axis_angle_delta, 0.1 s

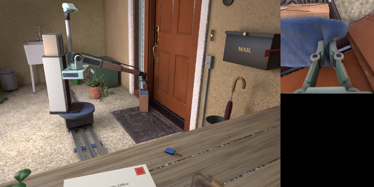R 854 558 293, 0 0 -100, 2 100 0, 8. Base. Camera 715 -2349 1291, 3 94 -34, 100 -3 0

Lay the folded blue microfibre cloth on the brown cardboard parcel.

position: 0.0 -0.1 -0.2; gripper: 3.6
base: 0.0 0.0 0.0
